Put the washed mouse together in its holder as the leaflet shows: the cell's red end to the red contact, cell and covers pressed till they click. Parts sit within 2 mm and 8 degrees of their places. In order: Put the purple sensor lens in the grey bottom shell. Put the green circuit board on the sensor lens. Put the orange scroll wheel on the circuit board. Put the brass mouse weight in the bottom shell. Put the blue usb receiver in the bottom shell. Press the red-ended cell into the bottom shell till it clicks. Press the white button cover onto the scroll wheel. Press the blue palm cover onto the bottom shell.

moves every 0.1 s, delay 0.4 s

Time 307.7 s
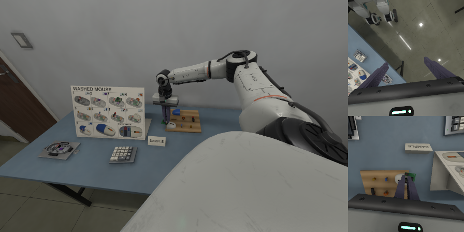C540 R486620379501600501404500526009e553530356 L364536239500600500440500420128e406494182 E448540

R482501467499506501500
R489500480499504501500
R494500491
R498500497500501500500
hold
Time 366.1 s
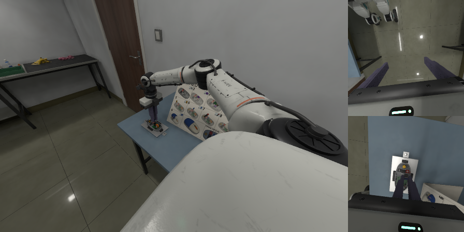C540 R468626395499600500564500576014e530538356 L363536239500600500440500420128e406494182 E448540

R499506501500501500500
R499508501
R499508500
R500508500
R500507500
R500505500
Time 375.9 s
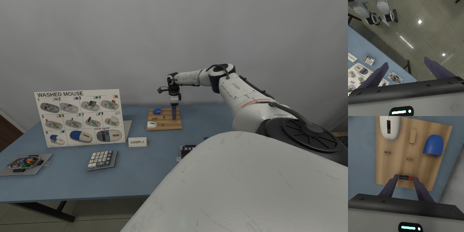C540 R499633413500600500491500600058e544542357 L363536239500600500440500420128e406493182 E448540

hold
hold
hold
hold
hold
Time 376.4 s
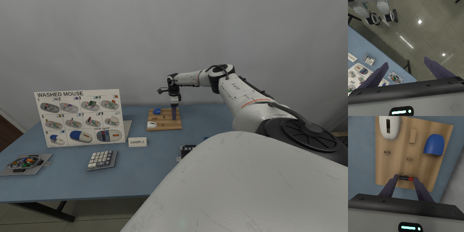C540 R499633413500600500491500600058e543542357 L363536239500600500440500420128e406493182 E448540

R500496500500500500492
R500490500
R500479500
R500470499
R498471494500501500500
R494478488500502500500e510486498
R489488478500504500500e511488498
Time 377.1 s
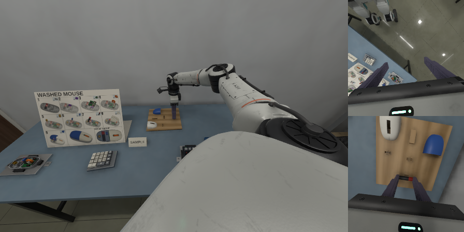C540 R499630413500600500491500600048e545540357 L363536239500600500440500420128e406493182 E448540

R484496467499507500500
R479500456499510500500
R475500449500511500500
R473500445500511500500
R473500444499512500500
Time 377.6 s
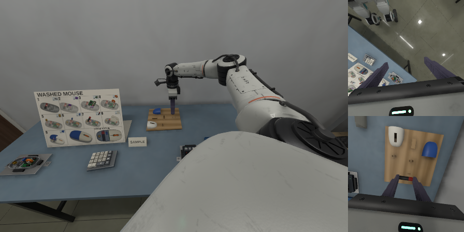C540 R496618406500600501496499600048e551533356 L363535239500600500440500420128e406493182 E448540

R473500444499512501500e489493501
R474500444499512501500
R474500446499511500500
R476500451499510500500
R481501461499509500500
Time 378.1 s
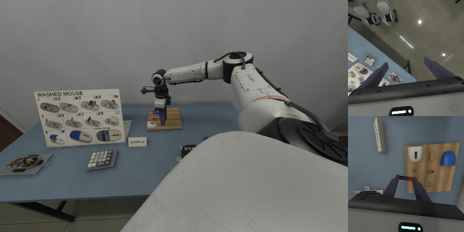C540 R482618377500600501518499598048e551531356 L363535239500600500440500420128e406493182 E448540

R487500471499507501500
R492500483
R496500492499501500500
hold
hold
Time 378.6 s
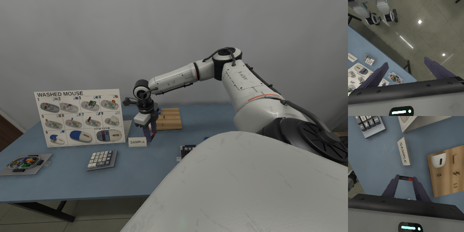C540 R470619351501600501536499593048e541529357 L363536239500600500440500420128e406493182 E448540

hold
B501500503
B505500511
B509500522
B514500533
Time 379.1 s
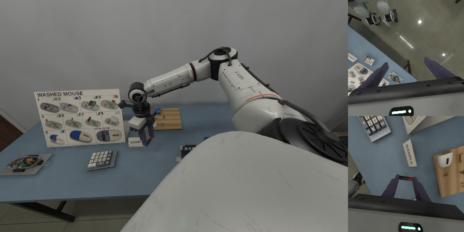C540 R469618348500600500538500593048e540529357 L363536239500600500440500420128e406493182 E448540

R498500499 L499501499 B519501544
B523501553
B526502561
L499500499 B528502567
B530502572
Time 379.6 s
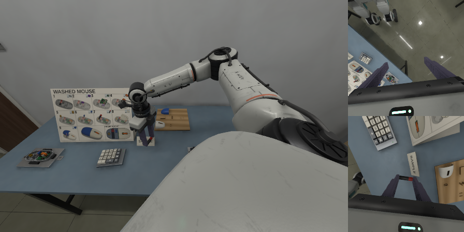C540 R468618348500600500538500593048e539529357 L363535239500600500440500420128e406493182 E448540

R499500500 L500500499 B531502575
B532502577
B532502576
B531502574
B529502570
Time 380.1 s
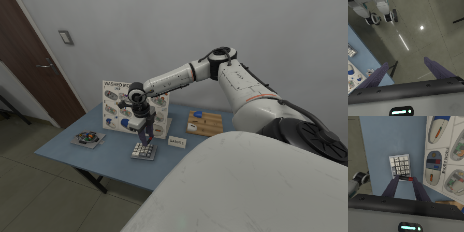C540 R468619348500600500538500593048e539529356 L363535238500600500440500420128e406493182 E448540

B527502564
B524501556
R501500500 B520501548
B516501538
L501499500 B511500527
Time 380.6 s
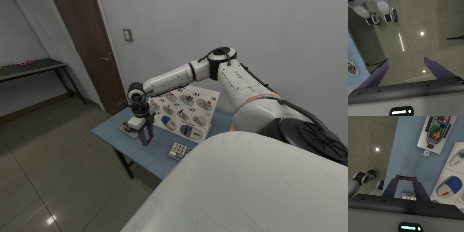C540 R468619348501600500538500593048e539529357 L363536238500600500440500420128e406493182 E448540

R501499500 B507500516
R502500501 L501500502
L501500501
hold
hold
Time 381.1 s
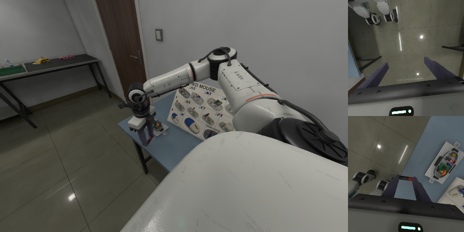C540 R468619348501600500538500593048e540529357 L363536239500600500440500420128e406493182 E448540

hold
R500500502
R500500506500501500500
R500500515500503500500
R499500525500506500500
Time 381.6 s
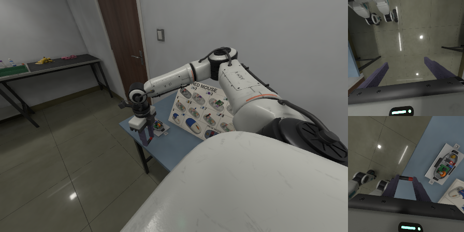C540 R469619348500600500538500593048e540529357 L363536239500600500440500420128e406493182 E448540

R499500539500508500500
R499500550500510500500
R498500557501512500500
R497500559501512500500
R498501555501511500500
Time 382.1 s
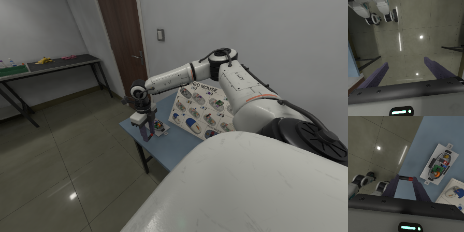C540 R468619359500600500545500589048e540530357 L363536239500600500440500420128e406493182 E448540

R499504548502510500500
R499511536502507500500
R499517524501504501500
R499514512501502501500
R499508505501501500500
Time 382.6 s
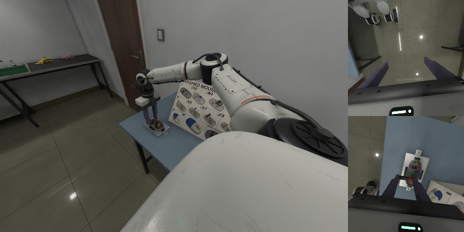C540 R467619389501600499563500578048e532534356 L363536239500600500440500420128e406493182 E448540

hold
R500502500
R500501500
hold
hold
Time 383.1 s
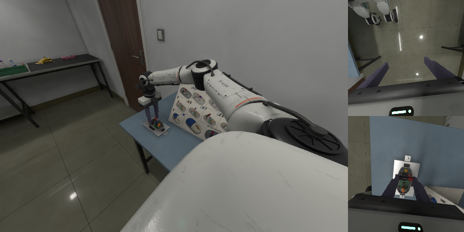C540 R467625396500600500566500575048e527538356 L363536239500600500440500420128e406493182 E448540

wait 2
R499502500
R497503500
R496505500
R496507500
R498506500
R500504500
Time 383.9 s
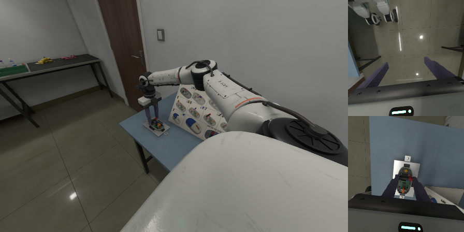C540 R467626396500600500566500575048e527539356 L363536239500600500440500420128e406493182 E448540

R500505500
R500507500
R500506500
R500505500
R500506500
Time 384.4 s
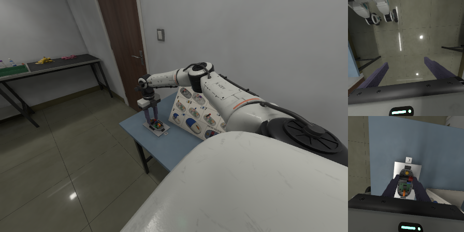C540 R465629396500600500566500575048e525541355 L363536239500600500440500420128e406493182 E448540

R500506500
hold
R500503500
hold
hold
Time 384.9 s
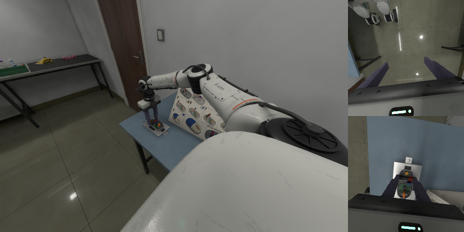C540 R465631396500600500566500575048e524542355 L363536239500600500440500420128e406493182 E448540

R500501500
R500500500500500500510
R500500500500500500506
hold
hold
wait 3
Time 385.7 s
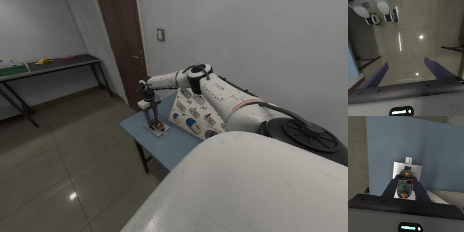C540 R465631396500600500566500575048e524542355 L363536239500600500440500420128e406493182 E448540

hold
R500494500
R500488499
R500480497500499500500e506486501 Le500500500
R501476492500498500515
R502482479500496500500
R502493465500493500500
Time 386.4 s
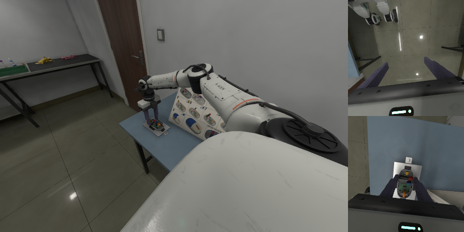C540 R465629396500600500566500575054e525540355 L363536239500600500440500420128e406493182 E448540

R503499451499491500500
R504500440499489500500
R504500436499488500500
R504500438499488499500e508494500
R503500448499490499500e501493499
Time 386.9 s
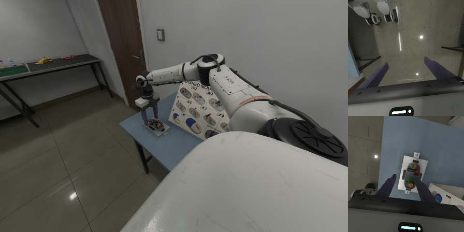C540 R466621381500600500558500581069e535533357 L363536239500600500440500420128e406493182 E448540

R502501460499492500500
R501501476
R500500489499498500500
R500500496
hold
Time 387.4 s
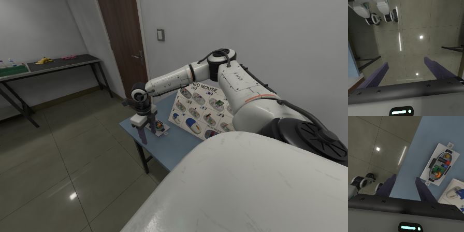C540 R469621351500600501541499591069e540530357 L363535239500600500440500420128e406493183 E448540

hold
B499500499
B497500493
B493500482
B487500468
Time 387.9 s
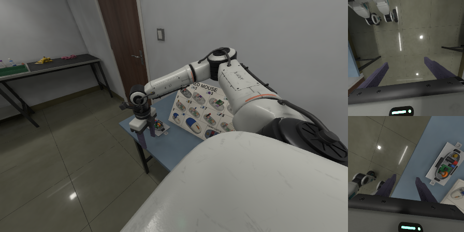C540 R469621348500600500539500592069e540529357 L363535239500600500440500420128e406493183 E448540

R502500500 L502499501 B481501456
L502499501 B477501446
L501499501 B474501438
L500500501 B472502431
R501500500 B470502427
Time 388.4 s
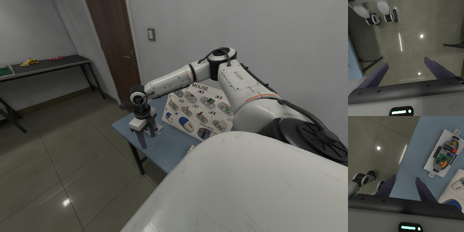C540 R469621348500600500539500592069e540530356 L364535239500600500440500420128e406493182 E448540

B469502426
B469502427
L500500500 B471502430
B474502435
B477502443
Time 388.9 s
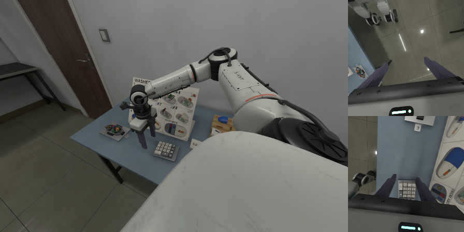C540 R469621348500600500539500592069e540530357 L364535239500600500440500420128e406493183 E448540

B480501453
R499500500 L499500499 B485500464
L499500499 B490500476
B496500489
R498500499 L498501498
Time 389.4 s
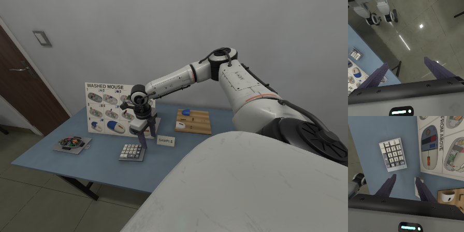C540 R469621348499600500539500592069e540530357 L364535239500600500440500420128e406493183 E448540

L499501499
hold
hold
hold
hold
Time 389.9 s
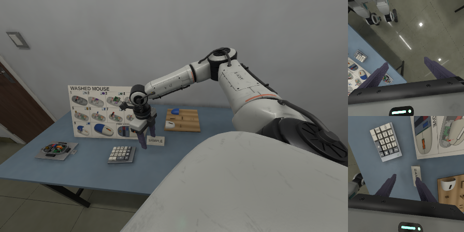C540 R469621348500600500539500592069e540530357 L363535239500600500440500420128e406493183 E448540

R501500502
R503500505500499500500
R507500512500497500500
R512500520500495500500
R518500531500493500500
R523500541500491500500
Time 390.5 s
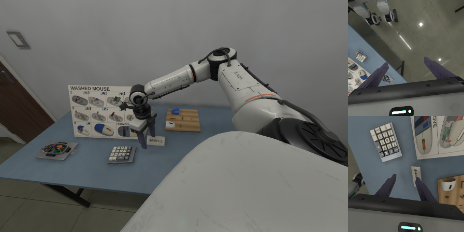C540 R469621349500600500539500592069e540530357 L364535239500600500440500420128e406493183 E448540

R527500547500489500500
R528500550500488500500
R528502549501488500500e514501498
R526504544501489500500
R520507535501491500500
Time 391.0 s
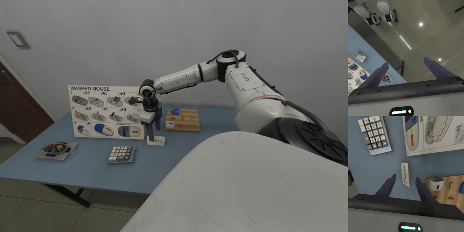C540 R478621365500600499527501596069e551532356 L364535239500600500440500420128e406493183 E448540

R514511525501494499500
R507509515501497499500
R503505507
R501502502500499500500
hold
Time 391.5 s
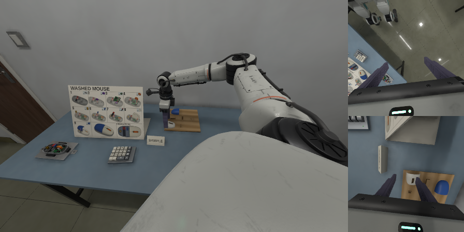C540 R491623388499600499508501600069e555534356 L364535239500600500440500420128e406493183 E448540

hold
hold
hold
hold
hold
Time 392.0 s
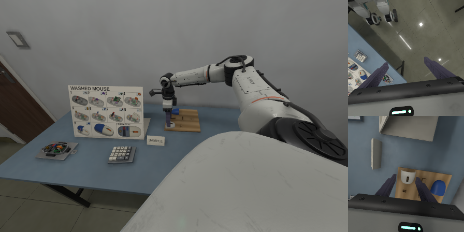C540 R492625391500600499505501600069e555535356 L364535239500600500440500420128e406493183 E448540

R501504502
R502509503
R502514504
R501516505501499500500
R501514503
R500510501
R500508500
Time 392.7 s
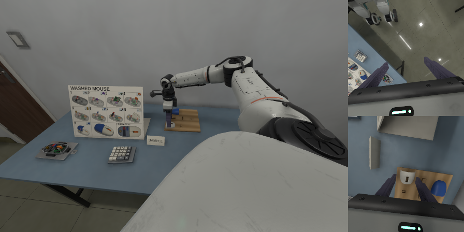C540 R493629392500600499505501600069e554536356 L364535239500600500440500420128e406493183 E448540

R499506500
hold
hold
R500500500500500500485
hold
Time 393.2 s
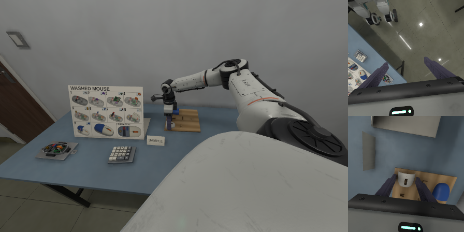C540 R493635392500600500504500600069e552538356 L364535239500600500440500420128e406493183 E448540

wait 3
R501500500500500500492
hold
R500500500
hold
hold
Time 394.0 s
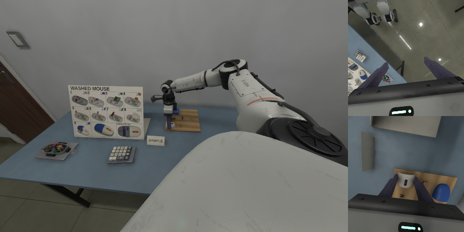C540 R493635393500600500504500600056e552538356 L364535239500600500440500420128e406493183 E448540

R500500500500500500508
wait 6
R500495500
R500489500
R500478500
R499469498500501500500
R496472492500502500500
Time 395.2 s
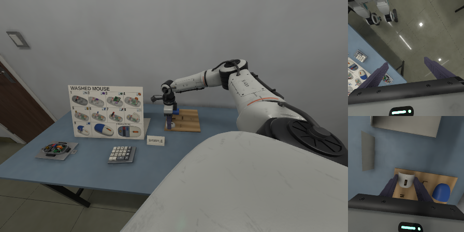C540 R493634392500600500504500600056e553538356 L364535239500600500440500420128e406493183 E448540

R492481485499503500500
R484490473499506500500
R478497462500509500500e492492501
R473500452500511500500
R470500446499513500500
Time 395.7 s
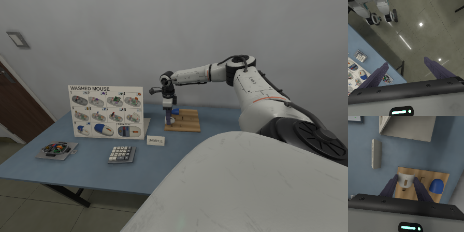C540 R491621389500600500507500600056e556534356 L364535239500600500440500420128e406493183 E448540

R469500445499513500500
R471500449499512500500
R477501458499510500500
R483500469499508501500
R489500482e490497500
